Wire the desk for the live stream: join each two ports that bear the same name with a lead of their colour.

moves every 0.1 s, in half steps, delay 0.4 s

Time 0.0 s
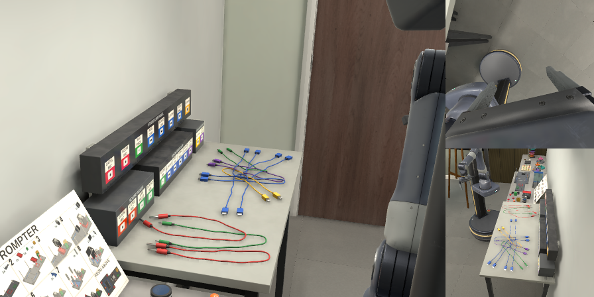C520 R634630544500600501579500562110e600548470

hold
B501499501
B503495503
B505490505
B508484508
B511479511
B514474514
B516470516
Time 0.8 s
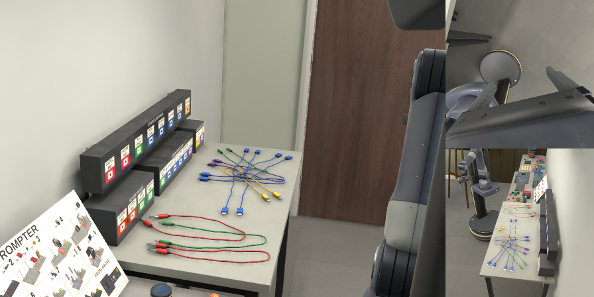C520 R633630545500600501578499562110e601548470

B519466519
B521462521
B524457523
B526453525
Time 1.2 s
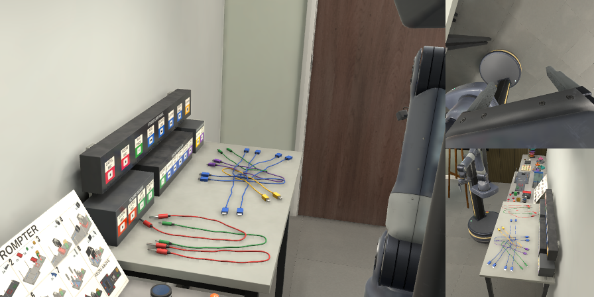C520 R634630557500600501576499565110e604548479

B528450527
B529448529
B532444531
B533442532
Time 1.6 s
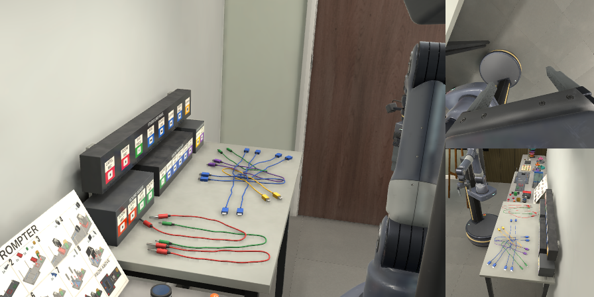C520 R634630577500600501571499570110e608548497

B533441532
B534439533
B535438534
B537436535
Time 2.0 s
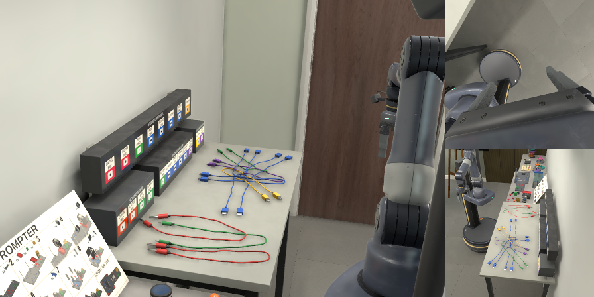C520 R631630605500600501565499576110e613548522

B536437534
B536436535
B536436535
B535438534
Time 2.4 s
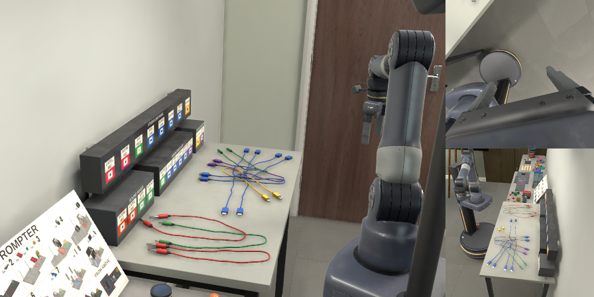C520 R625630636500600501557499582110e615548551

B534440533
B534440533
B533442531
B531444530
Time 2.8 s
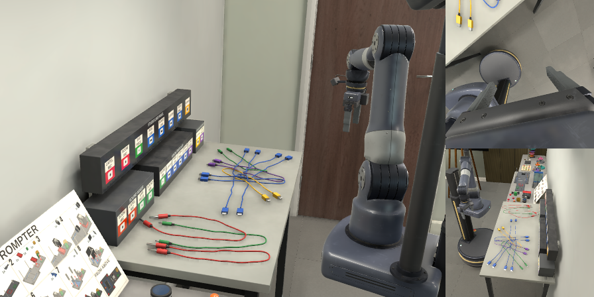C520 R616630668499600501548500588110e615548582

B529448529
B527452527
B526454525
B524457523
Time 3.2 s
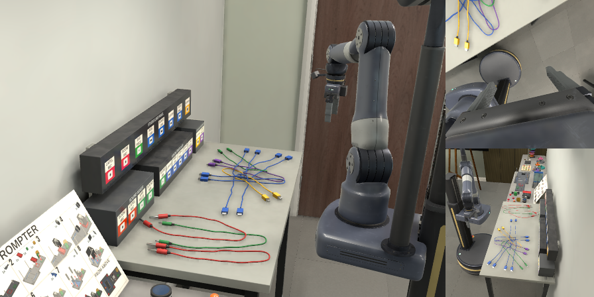C520 R604630695499600501539500592110e611548611

R500500500 B521461521
B519466519
B517470516
B513475513
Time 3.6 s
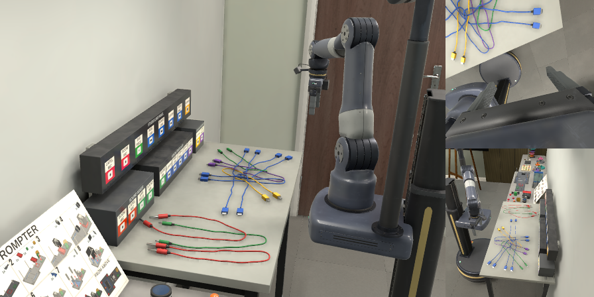C520 R592630717499600501531500595110e606548634

B510480511
B508485508
B506490506
B503494503
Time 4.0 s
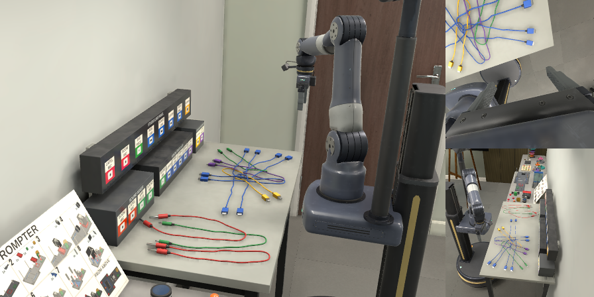C520 R583630732499600501526500597110e601548651

hold
hold
hold
hold
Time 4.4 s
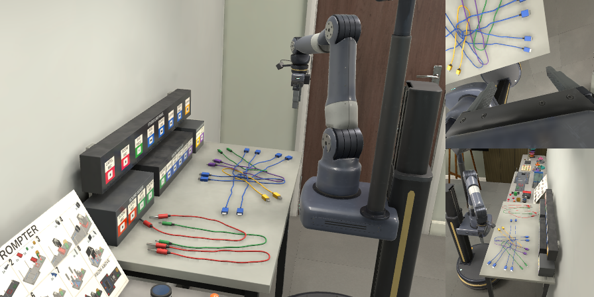C520 R579630737499600501524500597110e599548658

hold
R500504500
R500518500e500518500
R500536500e500536500
R499546498e500544500
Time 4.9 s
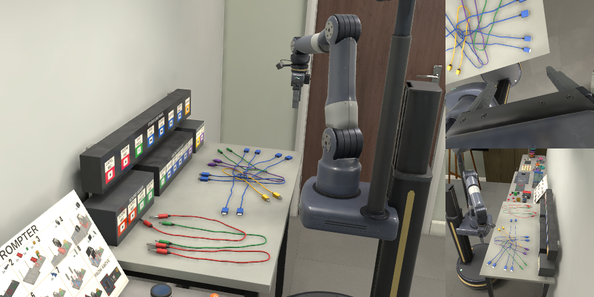C520 R579630737499600501524500597110e599548659

R500546500e500542500
R500544500e500542500
R502532499e501542497
R501514497e501526497
